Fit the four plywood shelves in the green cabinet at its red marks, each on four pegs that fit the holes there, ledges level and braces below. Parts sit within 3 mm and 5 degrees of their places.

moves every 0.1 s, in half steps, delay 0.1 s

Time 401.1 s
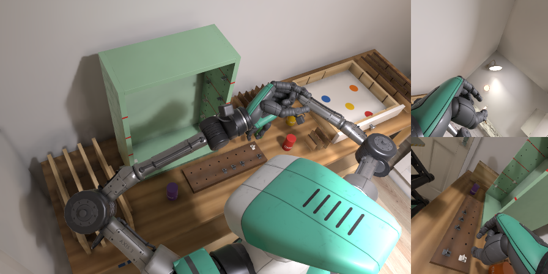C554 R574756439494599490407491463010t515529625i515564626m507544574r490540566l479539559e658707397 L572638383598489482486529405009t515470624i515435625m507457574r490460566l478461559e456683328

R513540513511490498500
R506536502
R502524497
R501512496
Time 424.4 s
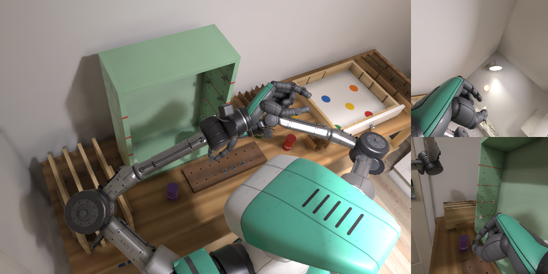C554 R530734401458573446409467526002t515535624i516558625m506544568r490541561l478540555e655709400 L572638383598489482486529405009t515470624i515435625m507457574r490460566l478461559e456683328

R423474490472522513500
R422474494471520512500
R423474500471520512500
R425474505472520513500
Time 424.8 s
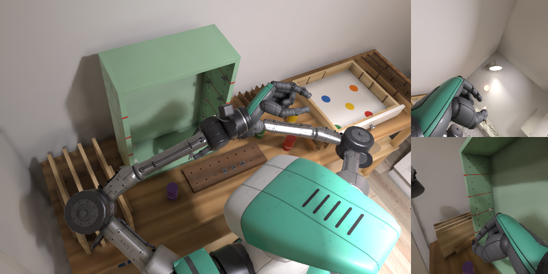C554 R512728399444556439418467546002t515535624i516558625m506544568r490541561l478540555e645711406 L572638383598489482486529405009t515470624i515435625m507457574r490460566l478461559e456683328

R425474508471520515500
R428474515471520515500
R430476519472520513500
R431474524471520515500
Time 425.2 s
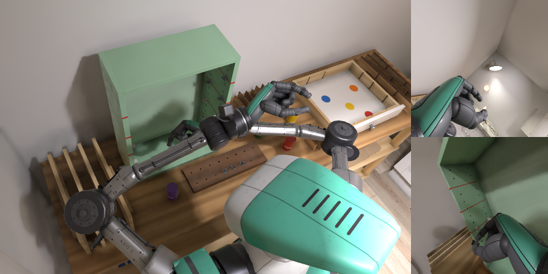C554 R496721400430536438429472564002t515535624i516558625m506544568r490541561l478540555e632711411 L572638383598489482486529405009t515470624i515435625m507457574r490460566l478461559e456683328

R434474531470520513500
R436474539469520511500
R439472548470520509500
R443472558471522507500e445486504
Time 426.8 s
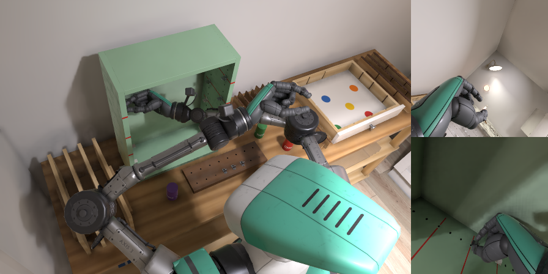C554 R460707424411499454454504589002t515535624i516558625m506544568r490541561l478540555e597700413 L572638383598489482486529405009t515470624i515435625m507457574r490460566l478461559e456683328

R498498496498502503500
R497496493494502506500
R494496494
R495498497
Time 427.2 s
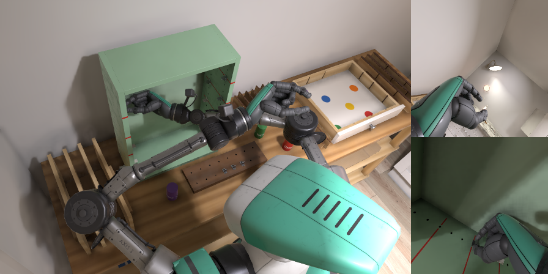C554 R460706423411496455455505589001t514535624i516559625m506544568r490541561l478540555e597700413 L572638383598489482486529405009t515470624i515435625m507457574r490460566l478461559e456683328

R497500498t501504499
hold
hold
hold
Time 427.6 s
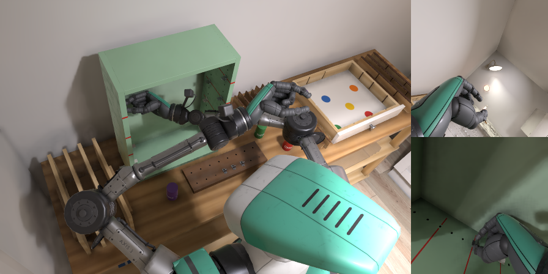C554 R459706423411496455455505589001t514535624i516559625m506544568r490541561l478540555e596701412 L572638383598489482486529405009t515470624i515435625m507457574r490460566l478461559e456683328

R501498498496500499500
R501498498491500496500
R501498498489500495500t502504499
R501498498489500495500
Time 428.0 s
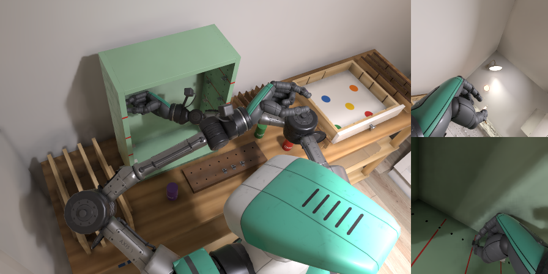C554 R459706423411495455455510589001t514535624i516559625m506544568r490541561l478540555e596699412 L572638383598489482486529405009t515470624i515435625m507457574r490460566l478461559e456683328

hold
R500498500e497484498
Re498490499
hold
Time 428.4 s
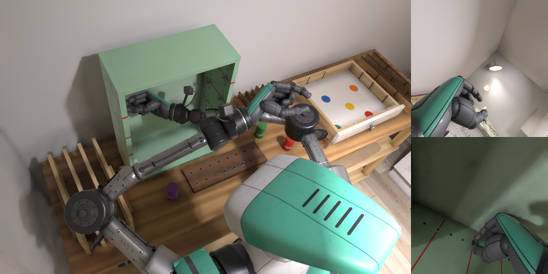C554 R459706423411495455455514588002t515535624i516559625m506544568r490541561l478540555e596695412 L572638383598489482486529405009t515470624i515435625m507457574r490460566l478461559e456683328

hold
hold
hold
hold
R497502501505502503500
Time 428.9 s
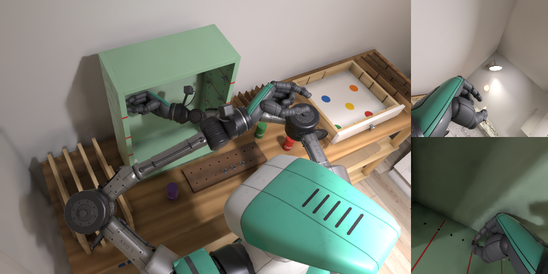C554 R459706423411495455455514588002t515535624i516559625m506544568r490541561l478540555e596695412 L572638383598489482486529405009t515470624i515435625m507457574r490460566l478461559e456683328

R496502499513502506500
hold
R498500499503502502500
hold
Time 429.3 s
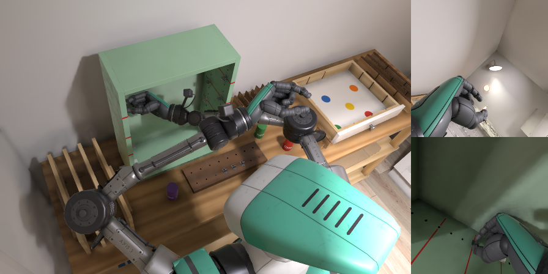C554 R459707423410495456456508589002t515535624i516559625m506544568r490541561l478540555e595698412 L572638383598489482486529405009t515470624i515435625m507457574r490460566l478461559e456683328

R499500497
R500500500
R499500502
hold
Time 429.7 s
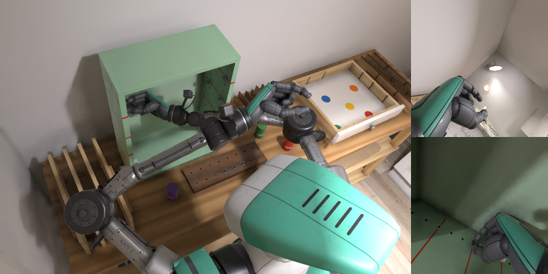C554 R459707423410495457456507590002t515535624i516559625m506544568r490541561l478540555e595698412 L572638383598489482486529405009t515470624i515435625m507457574r490460566l478461559e456683328

hold
R499498497
hold
hold
hold
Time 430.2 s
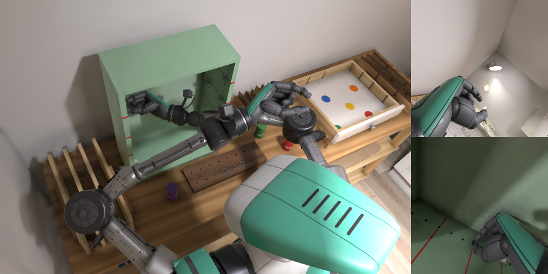C554 R458707423410495457456507590002t515535624i516559625m506544568r490541561l478540555e595698412 L572638383598489482486529405009t515470624i515435625m507457574r490460566l478461559e456683328

R498500499
hold
hold
hold
R497498498
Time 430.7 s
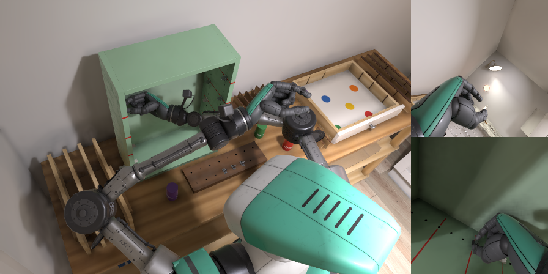C554 R458707423410495457456507590002t515535624i516559625m506544568r490541561l478540555e595698412 L572638383598489482486529405009t515470624i515435625m507457574r490460566l478461559e456683328

R493498496501500498500
R492498494
R493498496
R495500497
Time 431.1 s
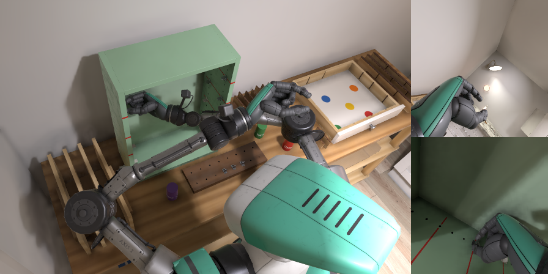C554 R457706422410496457456507590001t515535624i516559625m506544568r490541561l478540555e593697412 L572638383598489482486529405009t515470624i515435625m507457574r490460566l478461559e456683328

hold
hold
Rt501503499i500497499
Rt500501500i500499500
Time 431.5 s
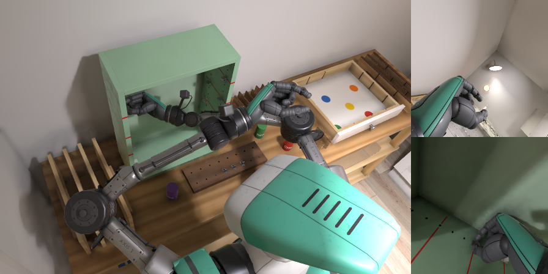C554 R456707422410496457456507590001t515535624i516559625m506544568r490541561l478540555e593697411 L572638383598489482486529405009t515470624i515435625m507457574r490460566l478461559e456683328

Rt500499500i500501500
Rt500499500
Rt500498500i500502500
Rt500498500i500503500
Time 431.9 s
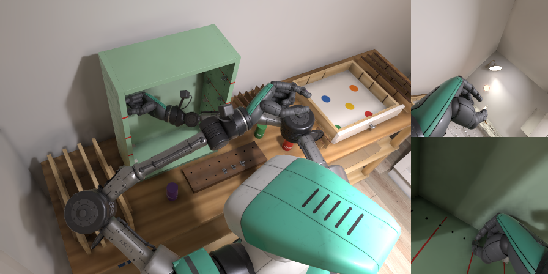C554 R456707422410496457456507590003t515533624i516560625m506544568r490541561l478540555e593697411 L572638383598489482486529405009t515470624i515435625m507457574r490460566l478461559e456683328

Rt500497500
Ri499503500m500500502r500500502l500500502
Rr500499503l500499503
Rt500499500m500500502
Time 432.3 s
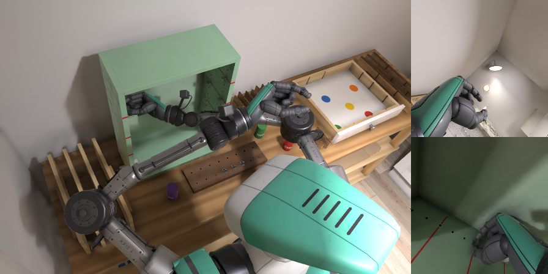C554 R456707422410496457456507590008t515531624i516562625m506544569r490541561l478540555e593696411 L572638383598489482486529405009t515470624i515435625m507457574r490460566l478461559e456683328

Rm500500502r500499503l501499503
R508500503m500500502r500500502
R514500507m500500502r500500502
R523498513m500500502
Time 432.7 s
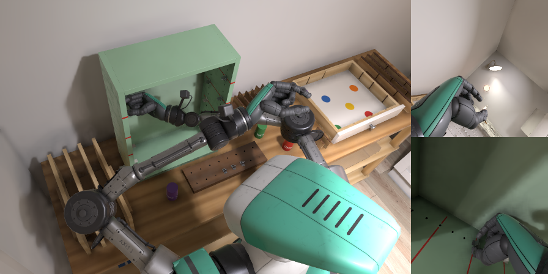C554 R457707422410496457456507590009t515530624i515564626m506543571r490540565l479539559e593697412 L572638383598489482486529405009t515470624i515435625m507457574r490460566l478461559e456683328

R532500514m500500502
R547502509503500499500m500500502
R556504499507502497500
R550508478517496492500
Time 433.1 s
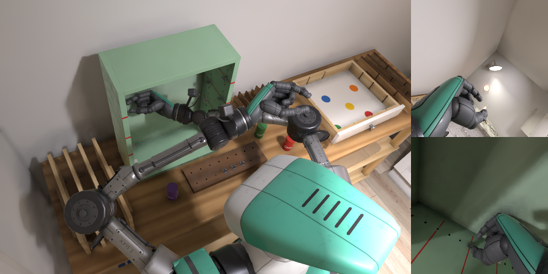C554 R464707425410496457457507590009t515530624i515564626m506543574r490540566l479539560e600697413 L572638383598489482486529405009t515470624i515435625m507457574r490460566l478461559e456683328

R539516456527490489500
R533520447532486488500
R533520450530482487500
R536520457530482487500
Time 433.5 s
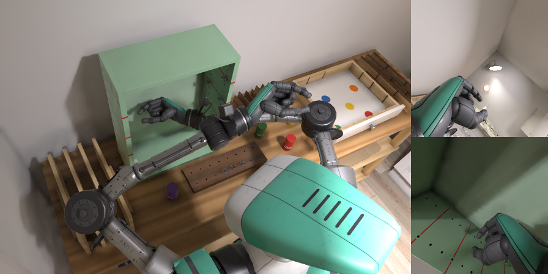C554 R473711417412511453452494588009t515530624i515564626m506543574r490540566l479539560e609691414 L572638383598489482486529405009t515470624i515435625m507457574r490460566l478461559e456683328

R541520460532482485500
R543520464530482484500
R543522468528482483500
R545524472528482483500
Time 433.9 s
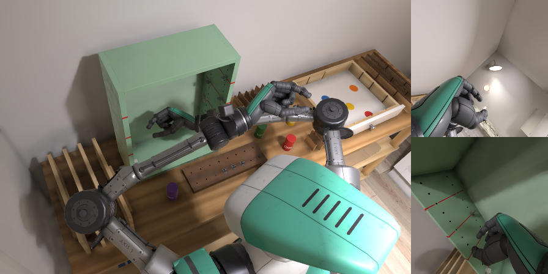C554 R482716408422531447440482578009t515530624i515564626m506543574r490540566l479539560e617687413 L572638383598489482486529405009t515470624i515435625m507457574r490460566l478461559e456683328

R547524476529482485500
R549524480529482485500
R552524484528482483500
R554524488528480483500
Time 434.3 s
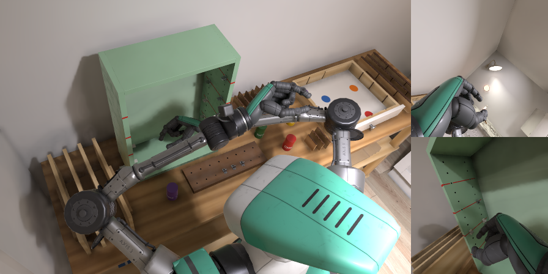C554 R493722403434552446428474564009t515530624i515564626m506543574r490540566l479539560e625685412 L572638383598489482486529405009t515470624i515435625m507457574r490460566l478461559e456683328

R554524490529480485500
R556526491529480485500
R557526494526478486500
R559528498526478486500
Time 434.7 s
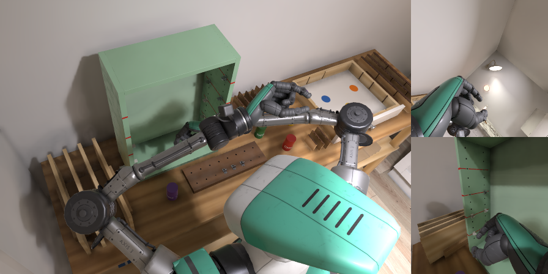C554 R506729401448570451417471547009t515530624i515564626m506543574r490540566l479539560e634688410 L572638383598489482486529405009t515470624i515435625m507457574r490460566l478461559e456683328

R559528501526478486500
R560526504528476487500
R560528506525474488500e533512486
R560528511524474489500e532506485
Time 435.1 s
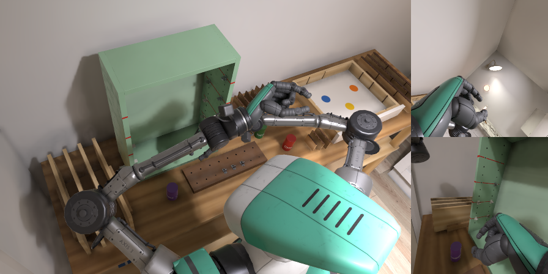C554 R519735402464584459407473526009t515530624i515564626m506543574r490540566l479539560e643693407 L572638383598489482486529405009t515470624i515435625m507457574r490460566l478461559e456683328

R561528514524474489500e529510485
R561530514524472489500e525514488
R561532516524472489500e526510486
R558530521523472491500
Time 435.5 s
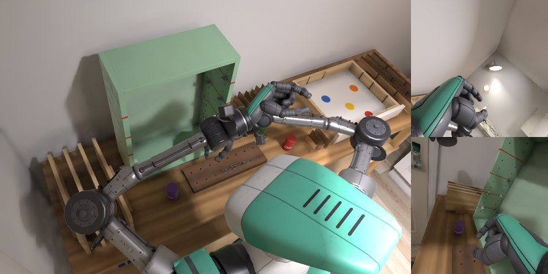C554 R533742404478592469403477502009t515530624i515564626m506543574r490540566l479539560e650695404 L572638383598489482486529405009t515470624i515435625m507457574r490460566l478461559e456683328

R557530523523472491500
R556536525523470491500
R551536529522470493500
R544536531522472493500
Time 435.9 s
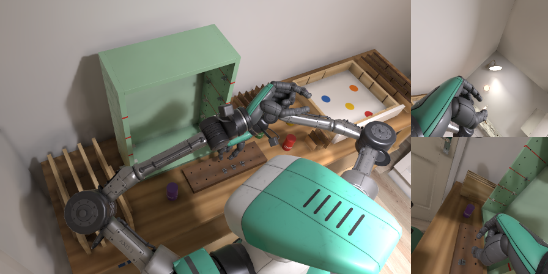C554 R547750410489598482404485478009t515530624i515564626m506543574r490540566l479539560e654697401 L572638383598489482486529405009t515470624i515435625m507457574r490460566l478461559e456683328

R538538530520476492500
R526542522516482494500
R516546513509488497500
R507538504e495502504
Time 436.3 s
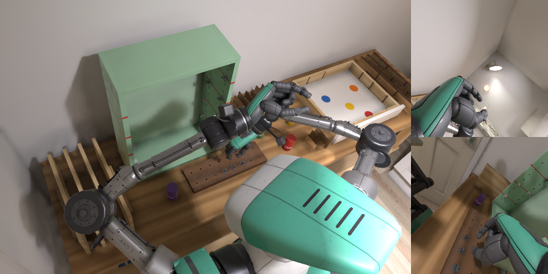C554 R555758416496600494409494460009t515530624i515564626m506543574r490540566l479539560e655699401 L572638383598489482486529405009t515470624i515435625m507457574r490460566l478461559e456683328

R502526497
R498512496
R499504497
hold
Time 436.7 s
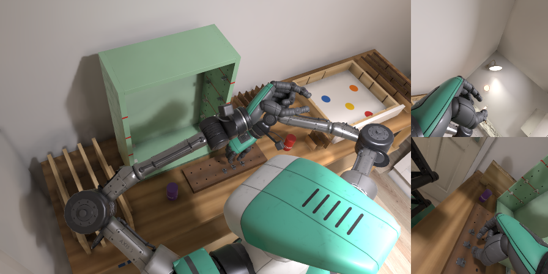C554 R556765417497600496410495457009t515530624i515564626m506543574r490540566l479539560e654700401 L572638383598489482486529405009t515470624i515435625m507457574r490460566l478461559e456683328

hold
R503514495
R504528491
R504530491
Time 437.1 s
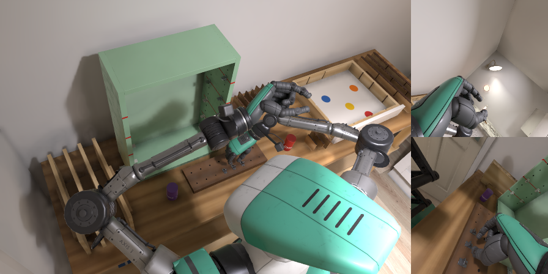C554 R556767416497600496410495457009t515530624i515564626m506543574r490540566l479539560e654700401 L572638383598489482486529405009t515470624i515435625m507457574r490460566l478461559e456683328

R504524493
R502514497
R501508498
hold
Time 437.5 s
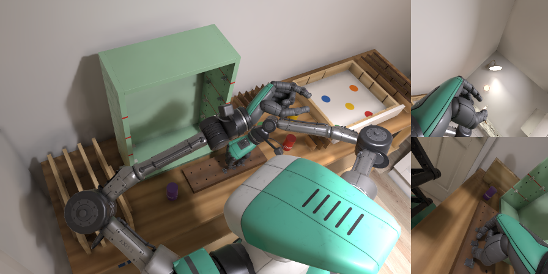C554 R557771415497600496410495457009t515530624i515564626m506543574r490540566l479539560e654702401 L572638383598489482486529405009t515470624i515435625m507457574r490460566l478461559e456683328

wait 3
Rt500502500i500497500
Rt500504500i500495500
Rt500504500i500495500
Rt500504500i501494500
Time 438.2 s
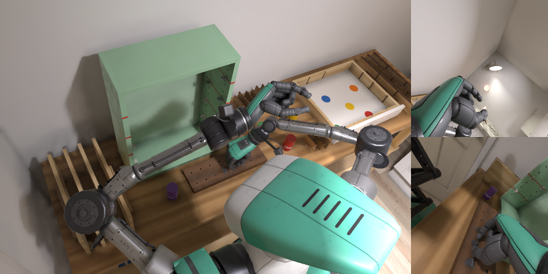C554 R557772415497600496410495457006t515531624i515562626m506543574r490540566l479539560e654702401 L572638383598489482486529405009t515470624i515435625m507457574r490460566l478461559e456683328

Rt500504500i501494500
Rt501500500i500498499
Rt501504499i501495498m500500499r500500499l500500499
Rm500500497r500500497l500500498
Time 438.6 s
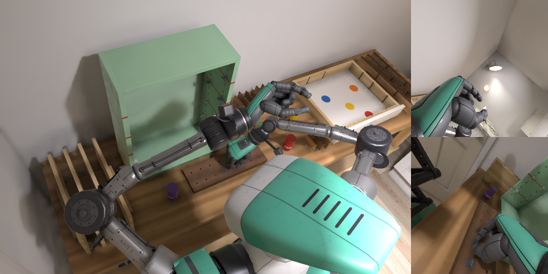C554 R557772415497600496410495457002t515534625i516558626m506543574r490540566l479539560e654702401 L572638383598489482486529405009t515470624i515435625m507457574r490460566l478461559e456683328

Rt500505499i501494499l500500497
Rm500500497r500500497
Rm500500497r500501498l501501498
Rr500501498
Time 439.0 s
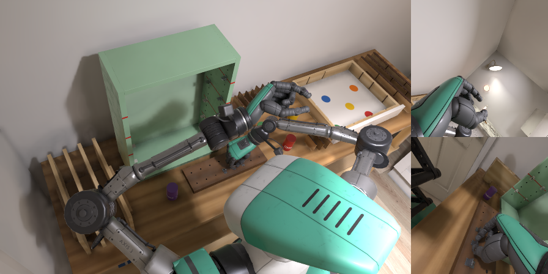C554 R557772415497600496410495457002t515534624i516558626m506543571r490540563l479539557e654702401 L572638383598489482486529405009t515470624i515435625m507457574r490460566l478461559e456683328

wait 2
R500498500
R500496500
R501494498
R501492498
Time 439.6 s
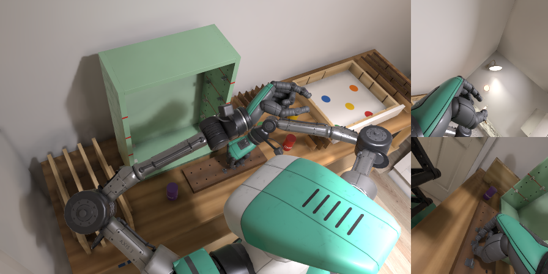C554 R557771415497600496410495457002t515534625i516558626m506544569r490541561l479540556e654702401 L572638383598489482486529405009t515470624i515435625m507457574r490460566l478461559e456683328

hold
hold
hold
R500486500
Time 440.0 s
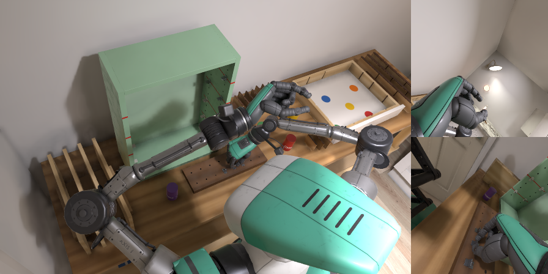C554 R557770415497600496410495457002t515534625i516558626m506544569r490541561l479540556e655702401 L572638383598489482486529405009t515470624i515435625m507457574r490460566l478461559e456683328

R500470500
R500448500
R499432497498502499500
R484430492492512502500
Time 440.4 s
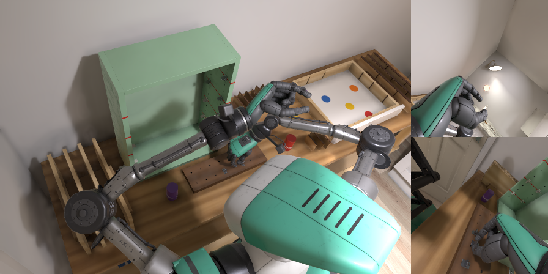C554 R557764415497600496410495458002t515534625i516558626m506544569r490541561l479540556e656700400 L572638383598489482486529405009t515470624i515435625m507457574r490460566l478461559e456683328

R469438485482524505500e500482500
R457450479477528506500
R448456477477528506500
R443460477477528506500
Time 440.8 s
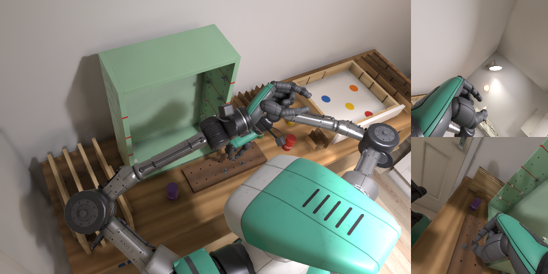C554 R551751411493599486405489472002t515534625i516558626m506543569r490541561l479540556e655697400 L572638383598489482486529405009t515470624i515435625m507457574r490460566l478461559e456683328

R443460477476530508500
R441462477476528508500
R438464481476528508500
R439466486475528510500e474486514
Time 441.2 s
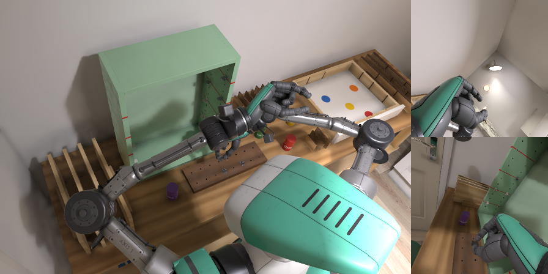C554 R538742406483594471402481496002t515534625i516558626m506543569r490541561l479540556e651696403 L572638383598489482486529405009t515470624i515435625m507457574r490460566l478461559e456683328

R441466487475528510500
R442466490475528510500
R442468493475526510500
R445468497473526511500
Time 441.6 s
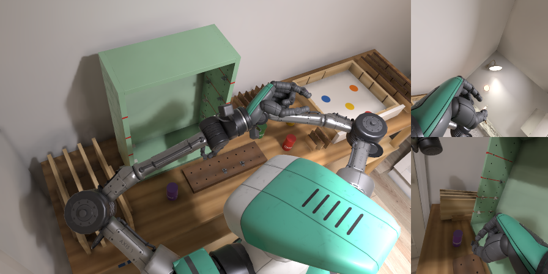C554 R524734403470586459405477520002t515534625i516558626m506543569r490541561l479540556e645693406 L572638383598489482486529405009t515470624i515435625m507457574r490460566l478461559e456683328

R446470498473524511500
R448470499473524511500
R450470503472524513500t502505498m500500499l500500499e471476507
R453470505474522514500e472474506
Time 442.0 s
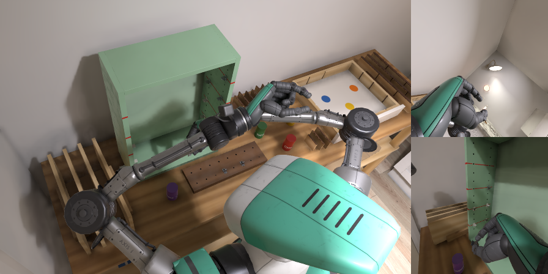C554 R511727402456574449412476542002t515534625i516558626m506544569r490541561l479540556e638691409 L572638383598489482486529405009t515470624i515435625m507457574r490460566l478461559e456683328

R455472506474522514500e472480506
R457474507471522515500e472484506
R460472510471520515500
R461474512471520515500
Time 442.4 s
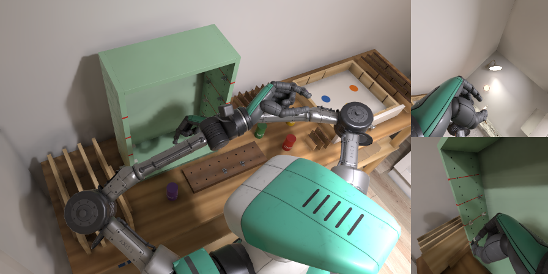C554 R501721403440557444423478561002t516534624i516558626m506544568r490541561l479540555e632686410 L572638383598489482486529405009t515470624i515435625m507457574r490460566l478461559e456683328

R462474513470520516500
R465476513470518516500t500505499
R468478512470516516500
R467480514470516516500
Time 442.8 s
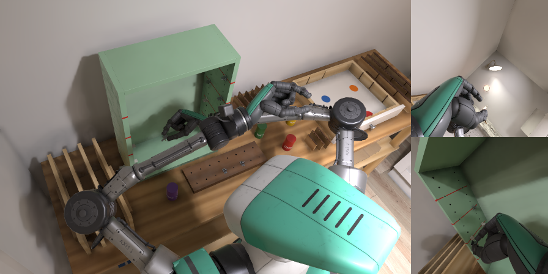C554 R492714406426537443435486575002t516534624i516558626m506544568r490541561l479540555e626683411 L572638383598489482486529405009t515470624i515435625m507457574r490460566l478461559e456683328

R465480513470516516500
R466482508470516516500
R467484507471516515500
R466488504472514513500
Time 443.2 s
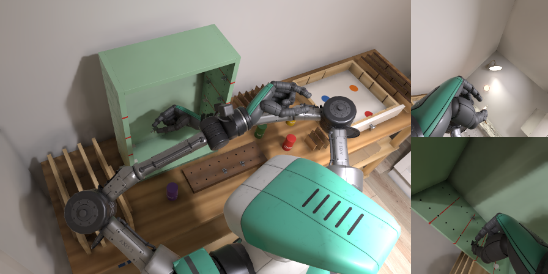C554 R484709409417515447446496584002t516534624i516557626m506544568r490541561l479540555e619684412 L572638383598489482486529405009t515470624i515435625m507457574r490460566l478461559e456683328

R465490498475512512500
R462492492482508509500
R461496484489504505500
R468498483
